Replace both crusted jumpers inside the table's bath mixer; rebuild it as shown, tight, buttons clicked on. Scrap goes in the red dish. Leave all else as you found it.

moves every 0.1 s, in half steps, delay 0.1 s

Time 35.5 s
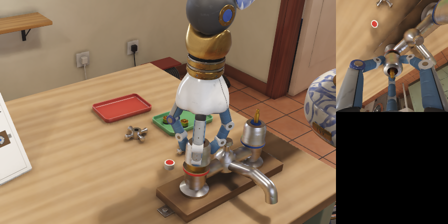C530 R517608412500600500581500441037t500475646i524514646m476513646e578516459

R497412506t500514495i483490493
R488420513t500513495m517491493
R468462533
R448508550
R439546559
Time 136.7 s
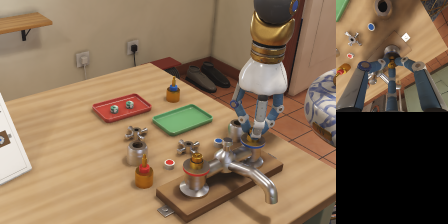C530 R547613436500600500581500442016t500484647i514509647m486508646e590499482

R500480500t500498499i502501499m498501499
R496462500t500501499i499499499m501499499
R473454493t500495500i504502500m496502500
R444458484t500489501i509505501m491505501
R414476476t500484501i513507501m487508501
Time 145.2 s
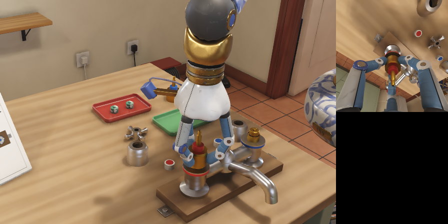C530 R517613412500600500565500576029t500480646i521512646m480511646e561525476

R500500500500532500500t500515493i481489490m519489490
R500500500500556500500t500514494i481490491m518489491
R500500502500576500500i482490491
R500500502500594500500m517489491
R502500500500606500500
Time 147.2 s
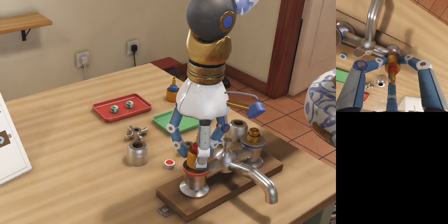C530 R518613413500600500408500461029t500479646i521512646m481511646e577518457

R498500498498614500500
R498500500498614500500
R498500500500614500500
R496500500500612500500
R498500502500612500500
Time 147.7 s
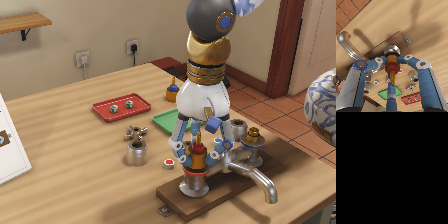C530 R518613412500600500419500559029t500479646i521512646m480511646e581519452

R498500502500612500500
R498500504500614500500
R498500504500612500500
R498500504500612500500
R500500504500614500500
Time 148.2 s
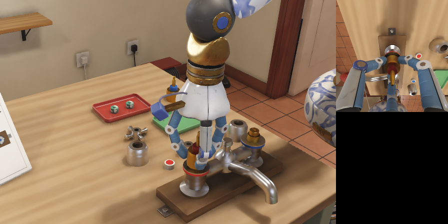C530 R518613412500600499507501600029t500479646i520512646m480510646e585521446

R500500504500614500500
R500500504502604500500
R499500506502592498500
R499500506500572498500
R501500506500550500500
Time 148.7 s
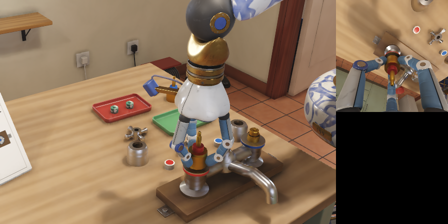C530 R517614412500600499581500558029t500479646i520512646m479510646e588523442

R502500504502526500500
R502500504502510500500m518492491
hold
hold
R500498500500500500500
hold
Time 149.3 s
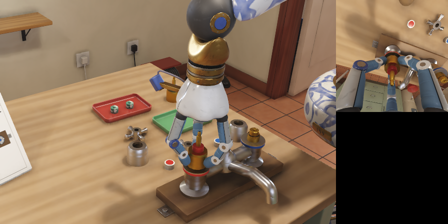C530 R517614412500600499588501548029t500478646i520512646m479510646e589523441

hold
hold
R502500504500498500500t500512494i486492493m515492493
R501502506502494498500t500505498i494497498m506497498
R502502504502486498500t500499500i501500500m500501500
R502500504502474500500i501501500m500501500
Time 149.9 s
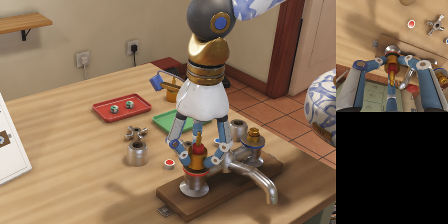C530 R517614413500600500587500550030t500478647i520512646m479510647e589523441

R502500504500450500500t500499500i502501500m499502500
R502502502500424500500t500499500i502501500
R500500500500404500500t500497499i504502500m498503499
R500500500500392500500t500494499i505502500m496504499
R500498500500388500500i503501500m497503500
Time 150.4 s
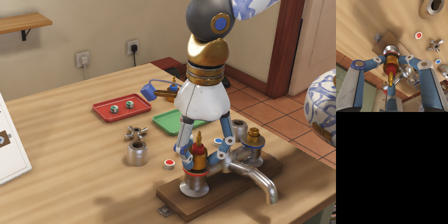C530 R517614413500600500542500591038t500473647i523514646m476513646e586521445

R500498500500386502500t500497500
R500498500500386502500
R500500500500386500500
R500500500500386500500
R500498500500388500500i501501501
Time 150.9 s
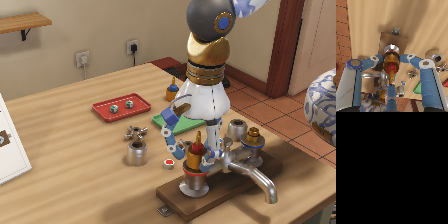C530 R517614413500600500444500583045t500469646i526515646m474515646e582519451

R500498500500386500500
R500500500500386500500
R500500500500386500500
R500498500500388502500
R500498500500386502500
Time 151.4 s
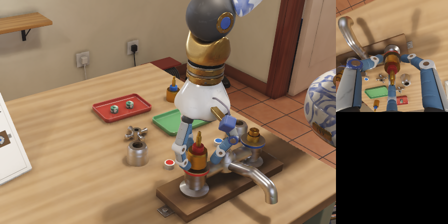C530 R517614413500600500400500495046t500469646i527516647m474515646e578518457

R500500500500386500500
R500500500500388500500
R500500500500386500500
R500498500502386500500
R500498500502388500500
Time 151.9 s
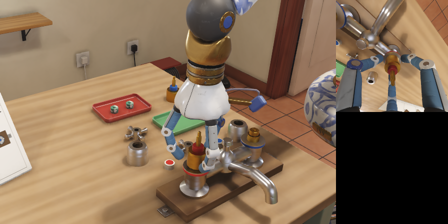C530 R517614413500600500453500411046t500469646i527516647m474515646e573518462

R500500500500388500500
R500500502500386500500
R500500500500386500500
R500500500500386502500
R502500500500388502500
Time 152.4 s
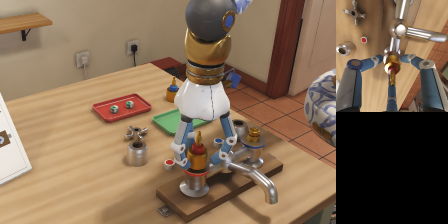C530 R517613413500600500551500414046t500469646i527516647m474515646e569520467

R502500500500386500500
R500500500500386500500
R498500500500386500500
R500498500500388502500
R500498500500388502500
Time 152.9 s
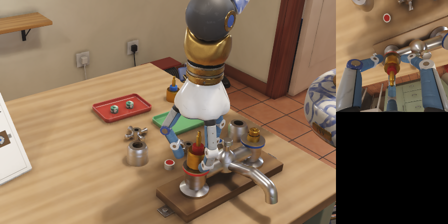C530 R517613412500600500600500500046t500469646i527516647m474515646e564522473

R500500500500396500500
R500500500500408500500
R500500500500428500500
R502500500500448500500
R500500500500472500500
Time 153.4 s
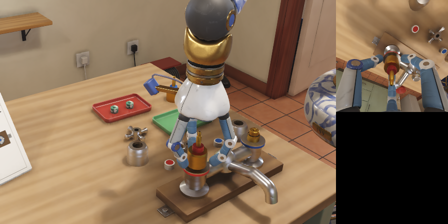C530 R517613412500600500569500573046t500469646i527516647m474515646e561525476

hold
hold
hold
Rt500504500i495497500m504498500
R502498500500502500500
Rt500504500i495497500m504498500
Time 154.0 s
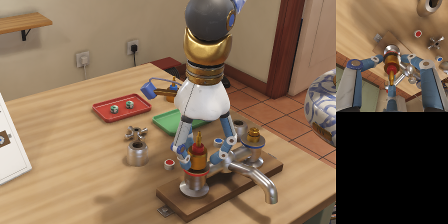C530 R517613412500600500563500578041t500471646i525515647m475514647e561525476

R500500500500502500500t500504500i495497500m504498500
Rt500504500i495497500m504498500
R500500500500504500500t500504500i495497499m504497500
R500500500500516500500t500502499i496497498m503498498
R500500500500534500500t500507497i489493494m510494495
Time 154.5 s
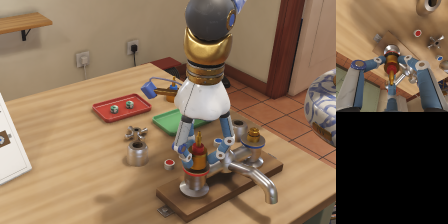C530 R517613412500600500565500576032t500475647i520512647m479512647e561525476

R500500500500556500500t500513494i482490490m516490491
R500500500500576500500t500514494i481490490m517489491
R500498500500594500500
R500498500500606500500t500512495m516490492
R500498500500612500500
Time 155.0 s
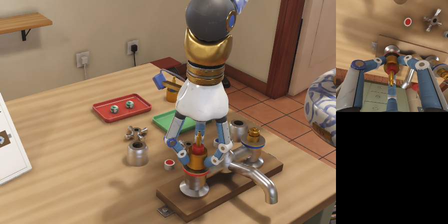C530 R518614412500600500598500521030t500477646i519511646m480512646e564522473

R500498500500612500500
R498498502500614500500
R498498502500614500500
R498498502498612500500
R498498502498612500500
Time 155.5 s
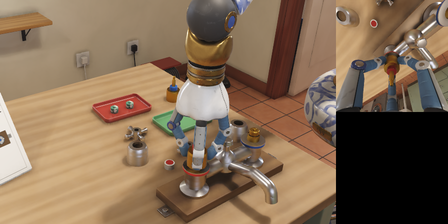C530 R518614412500600500569500428030t500477646i519511646m480512646e569519467

R498498502500614498500
R498498502500614498500
R498498502500614500500
R500500502500614500500
R500500502500614500500
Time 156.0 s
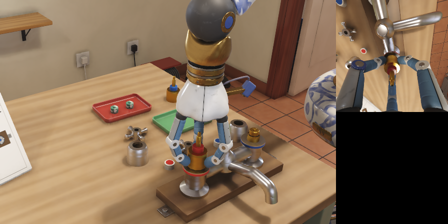C530 R518614412500600500475500403030t500477646i519511646m480512646e574518462

R500498504500612498500
R500500504500612498500
R500500504500614500500
R500500504500614500500
R500500502500612500500
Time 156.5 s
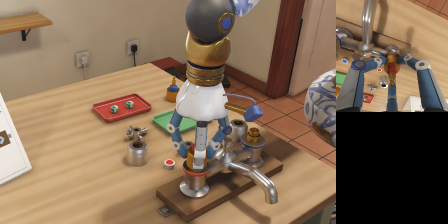C530 R517614412500600500404500471030t500477646i520511646m481512646e578518456

R500500502500614500500
R500500502500612500500
R500500504500612498500
R502500504500612498500
R502500502500614500500
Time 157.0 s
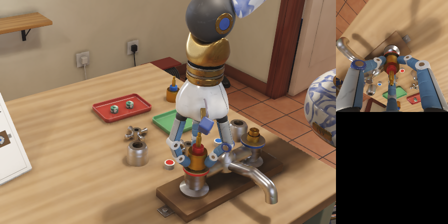C530 R517614413501600500425500566030t500476646i520510646m481511646e582519451

R502500502500614500500t500513495i481492491
R502500502500612500500
R500500502500612500500
R500500500500612500500
R500500500500612500500
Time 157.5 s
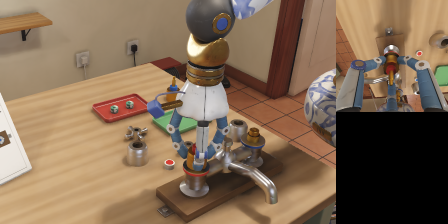C530 R517614413500600500518500598030t500476646i519511646m480511646e586521445

R500500500500604498500
R500500502500592498500
R500500502500572500500
R500500502500552500500
R500500500500526500500i484490492
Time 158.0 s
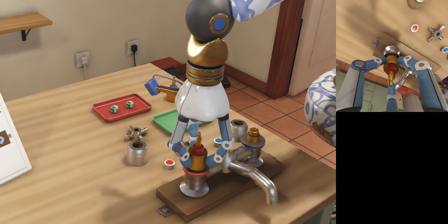C530 R517614413500600500584500555030t500476646i518512646m479511646e588523441

Rt500509497i489493495m512494495
hold
R500500502500500500500
hold
Rt500507497i492495496m510496496
Rt500502499i497498499m503499499
R500500500500498500500t500499500i501500500m499500500
R500500500500488500500t500499500i501501500m499501500
R500500500500474500500t500498500i502501500m499501500
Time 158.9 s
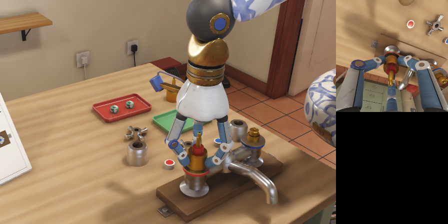C530 R517614413500600500587500550033t500475646i520512647m478512646e589523441

R500500500502448500500t500498500i502501500m499501500
R500500500500426500500t500495500i505503500m496502500
R500500500500406500500t500497500i505503500m497503500
R500498500500394502500t500498500
R500498500500386502500i503501500
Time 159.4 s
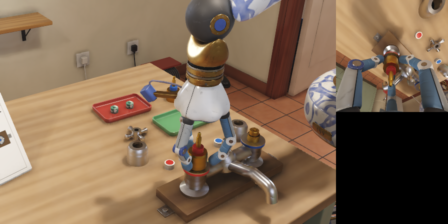C530 R517614413500600500543500590042t500470646i524515647m474514646e586521445

R500498500500386500500
R498500500500388500500
R500500500500386500500
R500500500500386500500
R500498500500386500500
